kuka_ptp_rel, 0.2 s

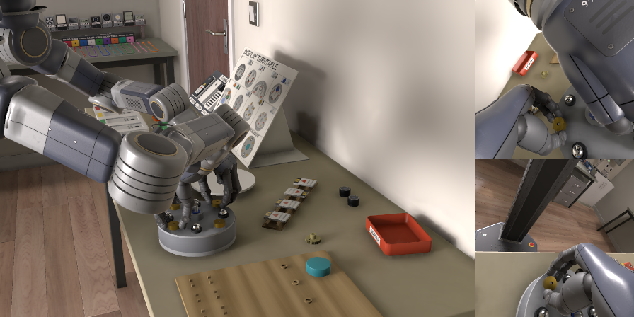R joints 23 69 -93 78 107 -88 -98, 375 -36 66, 0 0 -100, -88 47 0, 20, tips 15 29 124, 24 64 125, 6 64 125, -10 40 66, -22 39 59. L joints 43 54 -93 103 37 -61 29, 475 50 64, 0 -1 -100, -83 56 -1, 20, tips 15 -29 124, 24 -64 126, 6 -64 125, -10 -40 66, -21 -39 59. Torso joints 588. Base. Camera 344 -1062 596, 15 92 -36, 99 -17 -2

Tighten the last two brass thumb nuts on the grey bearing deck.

R: PTP_REL {A1 0.73, A2 -0.20, A3 -0.04, A4 0.91, A5 -0.56, A6 1.00, A7 1.56}
R: GRIP(2.9)
R: SET_thumb({thumb_x 0.6, thumb_y 7.9, thumb_z -2.4})
R: SET_index({index_x -1.0, index_y -3.1, index_z -0.9})
R: SET_middle({middle_x 0.0, middle_y -1.9, middle_z -1.5})
R: SET_ring({ring_x 0.0, ring_y 0.0, ring_z -1.8})
R: SET_little({little_x 0.4, little_y 0.0, little_z -1.5})
L: PTP_REL {A1 -0.20, A2 0.86, A3 -0.08, A4 -0.53, A5 2.01, A6 0.66, A7 -2.42}
L: GRIP(6.1)
L: SET_thumb({thumb_x 0.6, thumb_y -11.9, thumb_z -4.4})
L: SET_index({index_x -1.6, index_y 4.9, index_z -1.9})
L: SET_middle({middle_x -0.9, middle_y 5.7, middle_z -2.8})
L: SET_ring({ring_x -0.1, ring_y -0.2, ring_z -2.7})
